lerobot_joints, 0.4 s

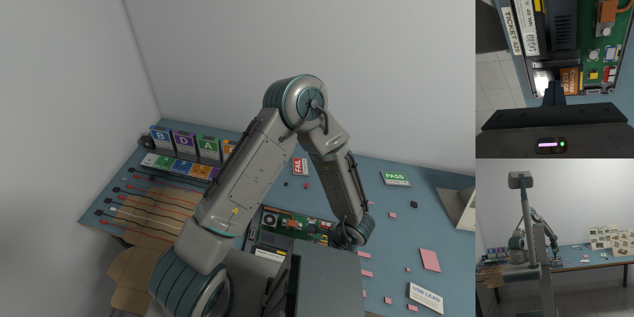R joints 108 52 -45 125 71 36 -27, -275 -226 73, 0 0 -100, 0 -100 0, 1. Torso joints 607. Base. Head -74 49. Camera -56 75 815, 18 -64 -75, -96 -27 0
{"j1.pos": 108.3, "j2.pos": 51.7, "j3.pos": -45.0, "j4.pos": 124.5, "j5.pos": 70.7, "j6.pos": 35.8, "j7.pos": -26.7, "grip.pos": 1, "t1.pos": 606.6, "forward.pos": 0.0, "left.pos": 0.0, "turn_left.pos": 0.0, "pan.pos": -74.4, "tilt.pos": 48.7}

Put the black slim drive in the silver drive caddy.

{"j1.pos": 109.0, "j2.pos": 52.8, "j3.pos": -43.7, "j4.pos": 124.4, "j5.pos": 72.1, "j6.pos": 35.4, "j7.pos": -27.3, "grip.pos": 0, "t1.pos": 606.6, "forward.pos": 0.0, "left.pos": 0.0, "turn_left.pos": 0.0, "pan.pos": -74.4, "tilt.pos": 48.7}
